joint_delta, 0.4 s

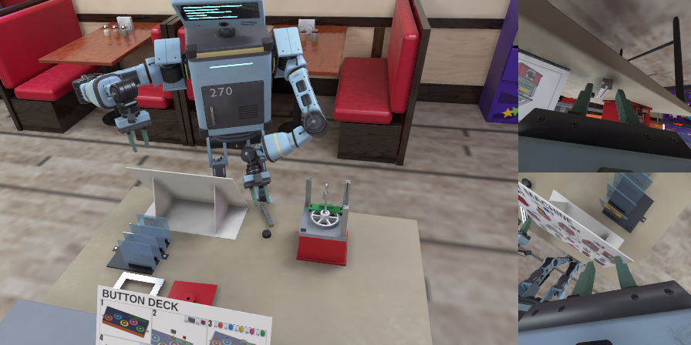R joints 75 79 -50 124 89 -94 19, 373 -373 347, 15 7 -99, 42 -91 0, 36. L joints 64 16 -114 100 -1 -89 -62, 396 59 26, 75 9 -65, -12 99 0, 42. Torso joints 500. Base. Camera 1632 -95 1074, -81 10 -58, 15 99 -5

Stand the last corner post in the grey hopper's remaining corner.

R501497500497499498499500 L502496499450502549502500
